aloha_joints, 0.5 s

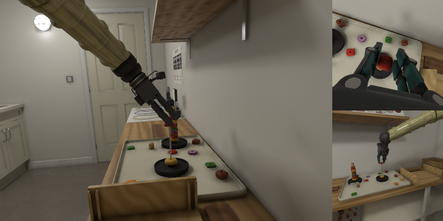R joints 131 26 52 107 -99 -59 -91, 829 -67 197, 61 -8 -79, -13 -99 0, 35. Torso joints 569. Camera 656 -751 343, 22 96 -17, 97 -24 -5
[2.280, 0.462, 0.912, 1.866, -1.736, -1.030, -1.594, 0.31, 0.569]

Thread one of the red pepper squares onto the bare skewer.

[2.202, 0.449, 0.875, 1.894, -1.860, -0.996, -1.486, 0.29, 0.569]
